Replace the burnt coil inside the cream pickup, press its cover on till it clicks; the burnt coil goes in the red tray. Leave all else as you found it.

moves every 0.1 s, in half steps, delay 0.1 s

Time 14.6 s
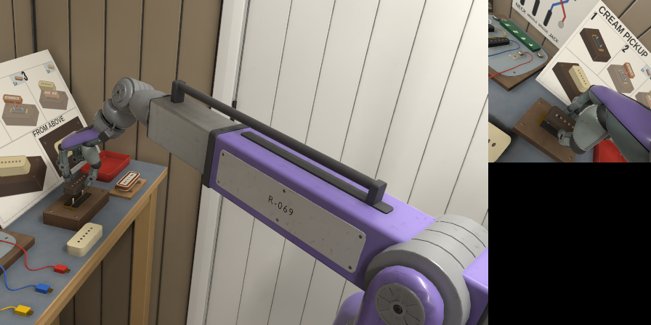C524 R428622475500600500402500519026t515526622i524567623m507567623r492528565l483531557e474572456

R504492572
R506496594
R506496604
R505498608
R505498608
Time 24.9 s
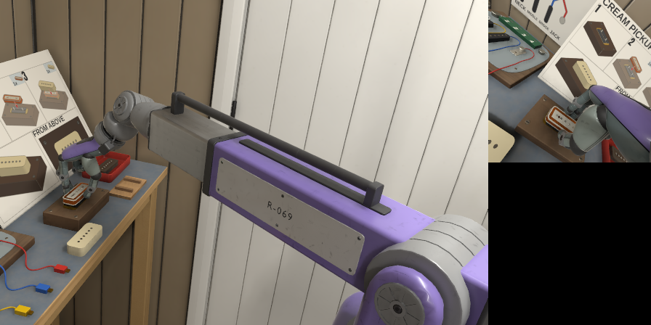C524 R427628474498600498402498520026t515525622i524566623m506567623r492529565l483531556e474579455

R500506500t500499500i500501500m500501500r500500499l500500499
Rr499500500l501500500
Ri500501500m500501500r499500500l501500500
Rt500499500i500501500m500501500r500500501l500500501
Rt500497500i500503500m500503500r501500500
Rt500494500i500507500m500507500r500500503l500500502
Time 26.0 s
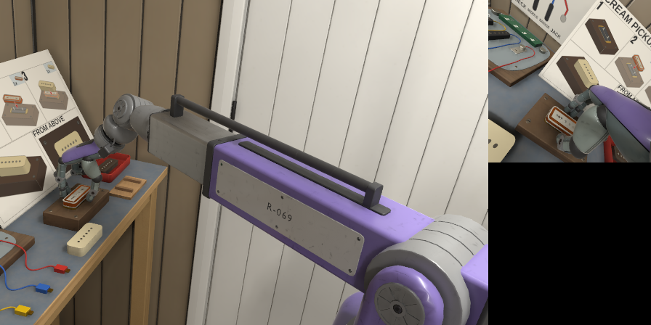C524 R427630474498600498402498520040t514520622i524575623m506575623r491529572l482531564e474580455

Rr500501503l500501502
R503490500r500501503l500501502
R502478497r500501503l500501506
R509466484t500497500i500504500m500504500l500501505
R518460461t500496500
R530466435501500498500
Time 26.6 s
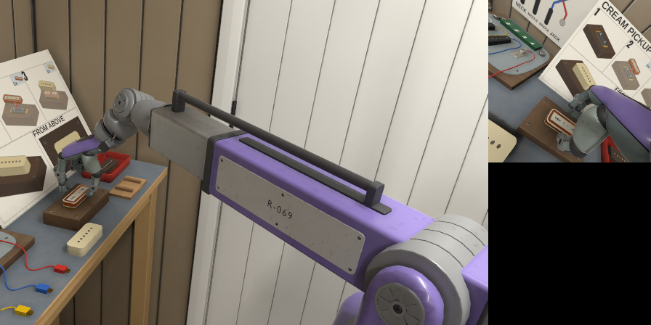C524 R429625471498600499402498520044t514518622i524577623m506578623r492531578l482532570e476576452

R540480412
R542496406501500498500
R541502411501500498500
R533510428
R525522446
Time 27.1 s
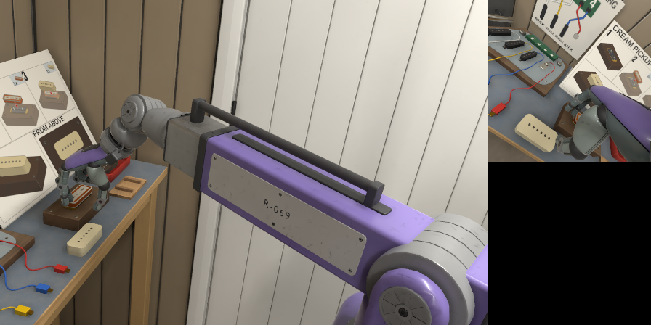C524 R437623452499600500402499520047t514516622i524578623m506579623r492531578l482532570e484574435

R515530469
R507528488
R502518497
hold
hold
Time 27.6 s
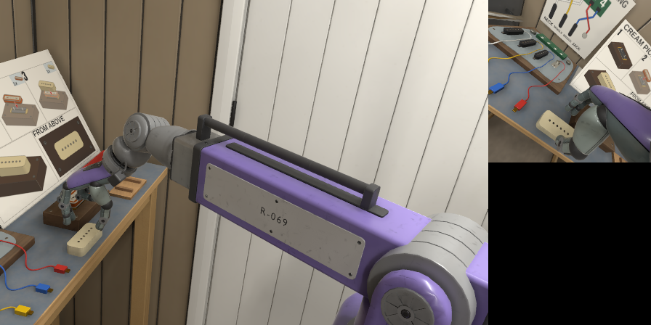C524 R440629446499600500402499520047t514516622i524578623m506579623r492531578l482532570e487579428

hold
R502510501
R502522501501500498500
R502530501
R500532500t501503500i500498500m500498500
R500526500t501506500i500495500m500494500
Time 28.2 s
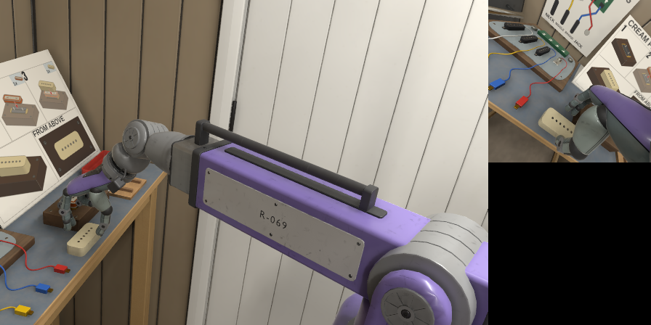C524 R440633446500600500402500520047t514516622i524578623m506579623r492531578l482532570e487582428

R500520500t500510500i500491500m500491500
Rt500511500i500490500m500489500
Rt500510500i500489500
R503500500t500501499i499500500m500498499
Rt501506498i499499499m500497498r500499497l501500498
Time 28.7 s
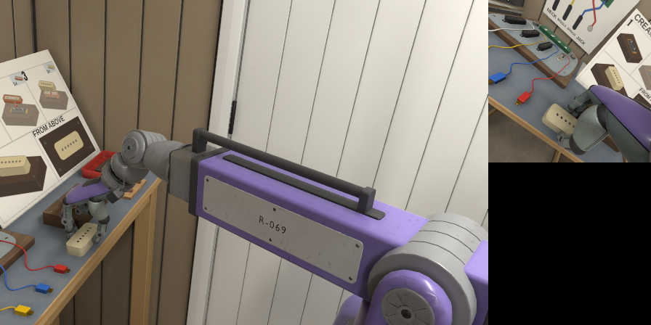C524 R439637446500600500402500520032t515523623i524570623m506571624r492531578l482532570e487585428

Rt501508497i499498499m500496498r500499496l501499496
R502494501t501512497i500495498m500493498r500499496l502499496
R502482501i500493499m500492498r500499496l502499496
R500470500r500499496l501500496
R500462500r500499496l501499496
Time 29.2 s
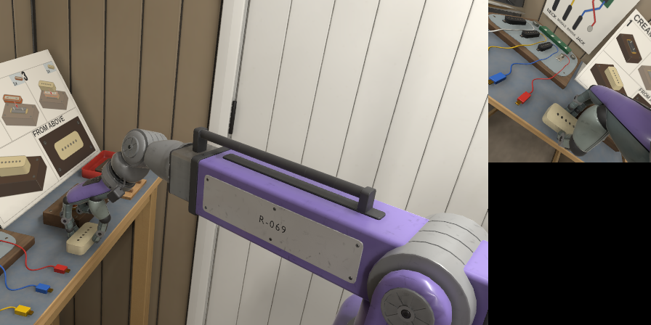C524 R440636446500600500402500520031t515524622i524570623m507571623r492530574l483531565e487584428

R500462500t501511498r500499496l501499496
R503470500r500499496l501500496
R503480500
Ri499495499r500499496l500500498
hold
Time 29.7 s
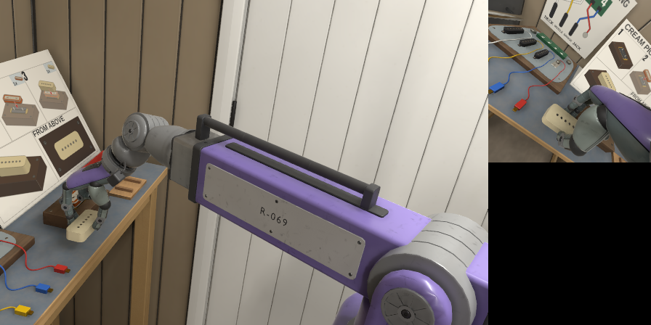C524 R440628446500600500402500520031t515523622i524570623m507570623r492529569l484531559e487578428

Rr500500496l500500498
hold
R502496501t502516496i499493499m499492498l500501500
R502486501t503526491i499488498m499486496r499501499l500500503
R498472506t504537484i498481496m499480493r499501498l500500502
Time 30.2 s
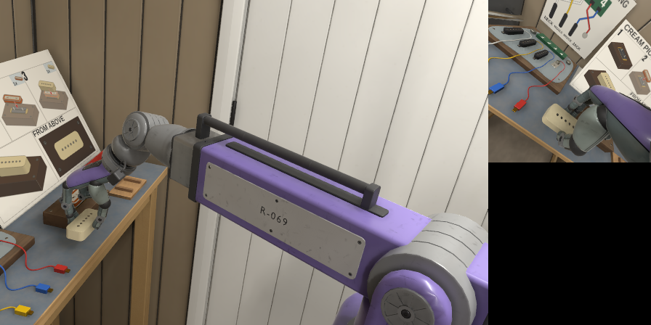C524 R440628446500600500402500520031t515523622i524570623m506570623r492529565l483531557e487578428

R491458523i498481495m499480492
R481456546t504537484i497480495r500500497l501500500
R469468572501500498500
R462484589
R460498592502500497500
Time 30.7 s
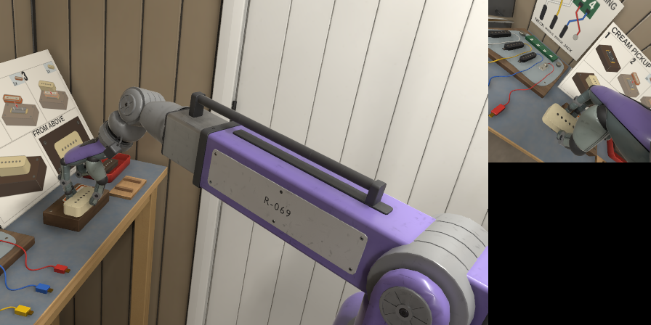C524 R434620459501600501402501520030t516524622i523569623m506569623r492529565l483531557e480571440

R466502584
R473510567
R482516549
R490520527
R497516510
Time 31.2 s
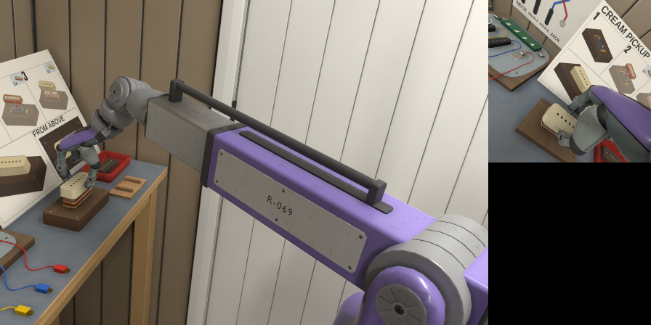C524 R428622473502600501402502520030t516524622i523569623m506569623r492529565l483531557e473572453

R500510500
hold
hold
R503498500501500498500
Rt503536484
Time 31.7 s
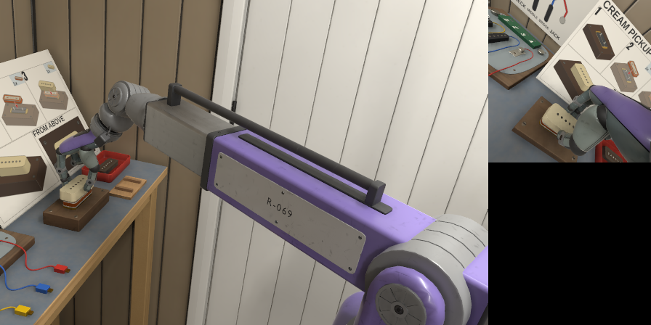C524 R427624474502600501402502520030t516524622i523569623m506569623r492529565l483531557e472574454

hold
hold
R503498500500498503500
R503500500501496506500
hold
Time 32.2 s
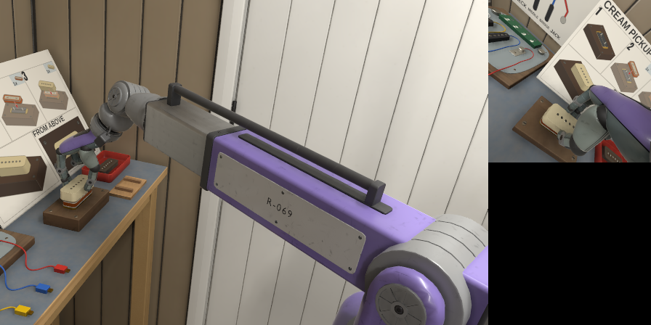C524 R427624474502600502402501519030t515524622i523569623m506569623r492529565l483531557e472574454

R503500500500496503500
R501502498
R501506498
R501506498
R503506500
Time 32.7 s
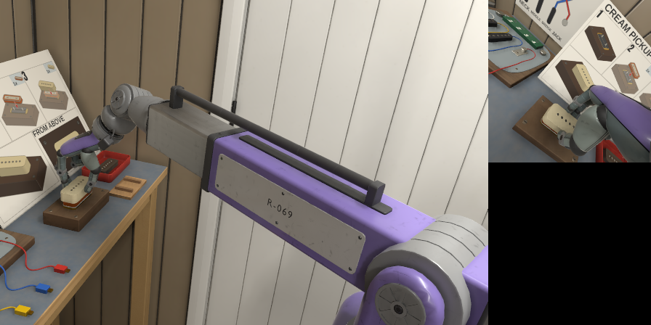C524 R427625474500600502402500517029t515525622i523569623m506569623r492529565l483531557e473576454

hold
hold
hold
R500500500
R500494500
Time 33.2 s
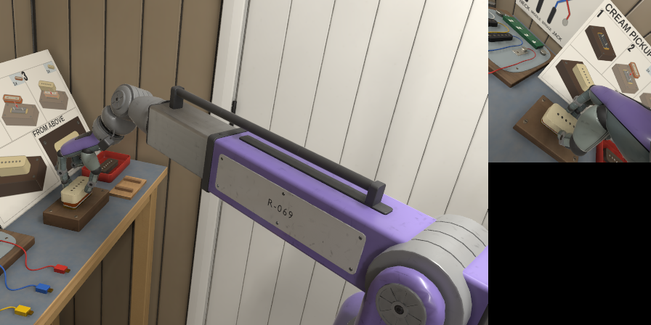C524 R427625474500600502402500517029t515525622i523569623m506569623r492529565l483531557e473576454

R500490500
R503488500t502536484
hold
hold
hold
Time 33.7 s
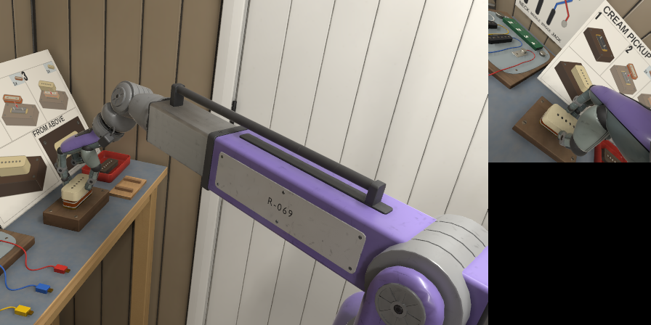C524 R427624474500600502402500517029t513525622i523569623m506570623r492529565l483531557e474574454

R501500498500504500500
R501500498500506500500
R501500498500506500500
R501502498500504500500
R501504498
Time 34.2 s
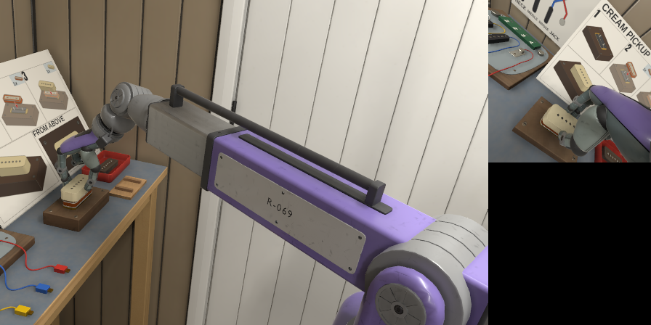C524 R427624474500600502402500521029t513525622i523569623m506570623r492529565l483531557e474575453

R503506500
R502506501
R502506501t505536484i499481495
hold
R503500500
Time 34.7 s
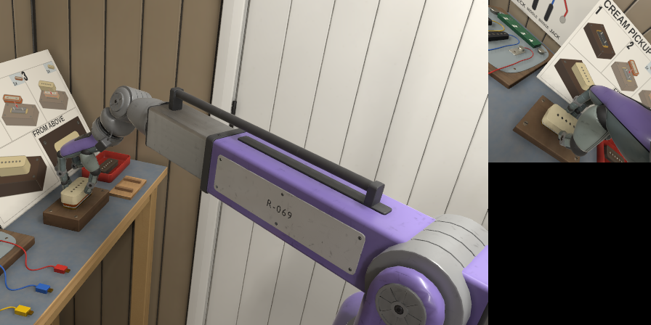C524 R427626474500600502402500521029t513525622i524569623m506570623r492529565l483531557e473576453

hold
hold
hold
R501504498500502500500
R501512498500504500500
R501516498500504500500
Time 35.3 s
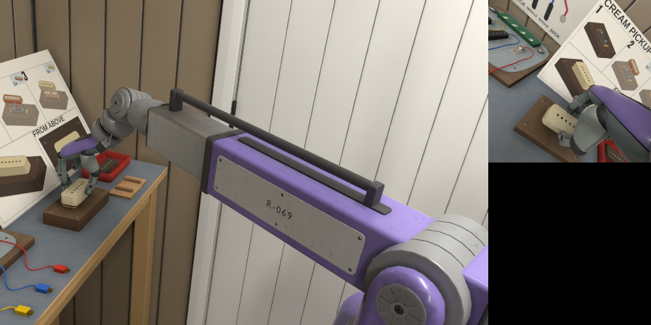C524 R427627473500600502402500522029t514525622i524569623m506570623r492529565l483531557e474577453

R502516501
R502514501
R502512501
R502516501t506536484
R502520501
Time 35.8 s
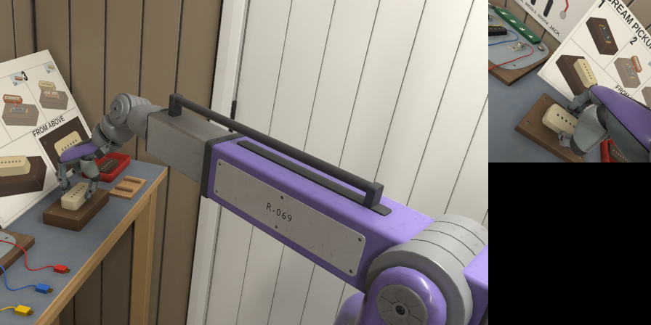C524 R427629473500600502403500523029t514525622i524569623m506570623r492529565l483531557e473579452

R500524500
R500526500
hold
R502524501
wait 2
R500514500
R500506500
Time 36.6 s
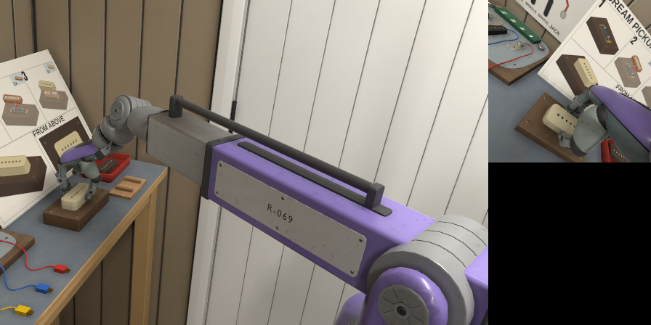C524 R428630473500600503403499523029t514524621i524568623m506569623r492529565l483531557e473580452

R500498500
R502492501
R502492501
hold
hold
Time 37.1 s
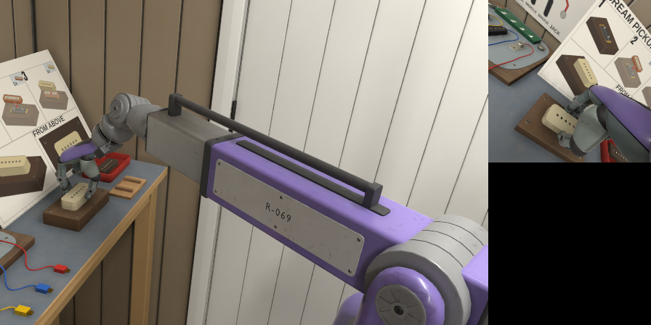C524 R427629473501600502403500523030t514524622i524568623m506570623r492529565l483531557e474579452

R501496498t502520494i498490498m500489497r500500499l500501500
R501498498t499500500i499500500m500499500r500500501l500500501
Rt500499500i500501500m500501500r499500500l500500501
Rr500500499l500499500
Rt501500500i501501500m500501500r500500499
Rl501500500
Rt501496499i500505499m500505499r500500501l501500501
Rt501493499i499507500m500507499r500500503l500501505
Ri499508500m500507500r499502509l500499507
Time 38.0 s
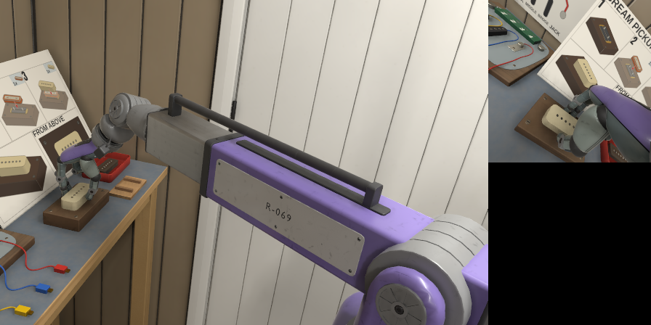C524 R427629473500600502403500523036t514521622i525572623m506573624r492529565l483530557e473579452

Rt500497500m500504500l500501509
R502500501i500502500r499501506l500501505
R502498501r500501504l500501503
R502486501r500501503l500501502
R503470500r500501503l500501502
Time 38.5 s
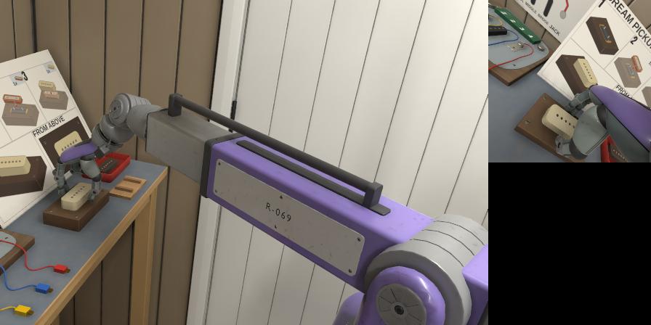C524 R427629474500600502403500523048t515515622i524579623m506579623r491530575l482531565e473579452

R507450498l500501505
R515436496t500498501i500503500m500503500
R532432494t500494501i500506500m500506500
R544438490
R547454490
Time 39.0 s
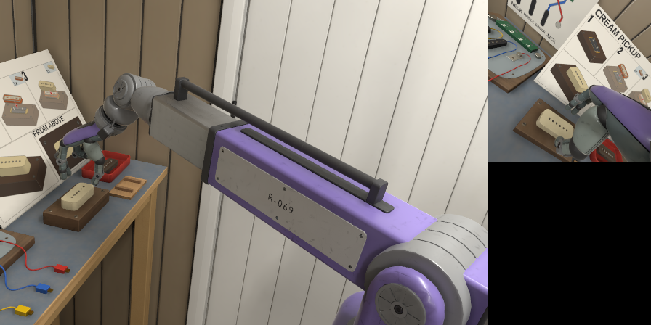C524 R431616473500600502403500523056t514512622i524583623m506583623r491532579l482532570e478567451

R543466492
R534480495
R525486496
hold
R506496499
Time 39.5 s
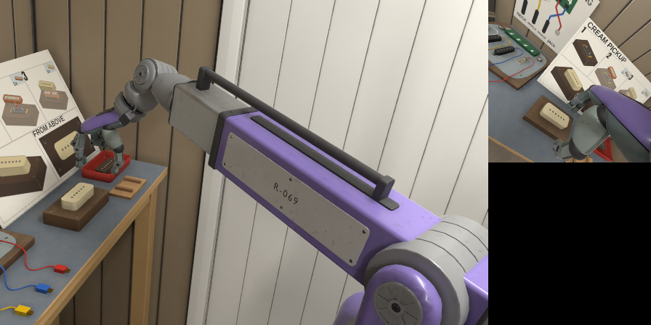C524 R439610471500600502403500523060t514509622i524585623m506585623r491532579l482532570e484563449

hold
hold
hold
hold
hold
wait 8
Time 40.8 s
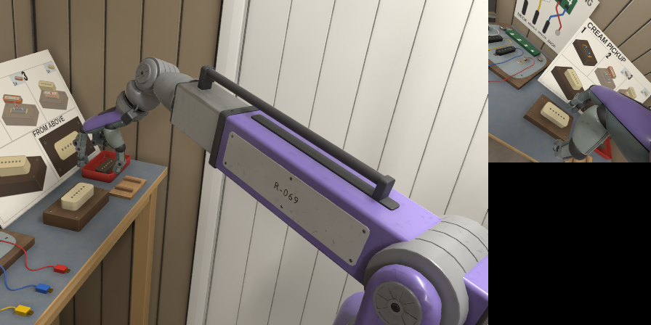C524 R440610471500600502403500523060t514509622i524585623m506585623r491532579l482532570e485563449

hold
hold
hold
hold
hold
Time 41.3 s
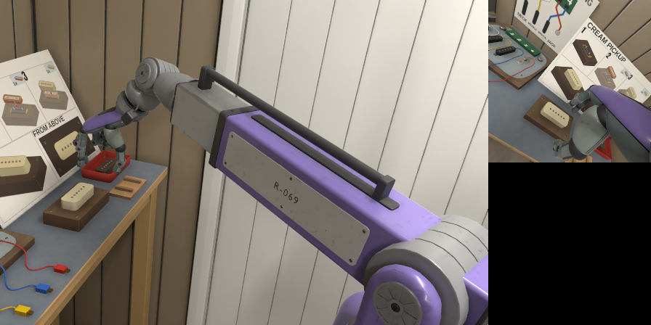C524 R440610471500600502403500523060t514509622i524585623m506585623r491532579l482532570e485563449

done
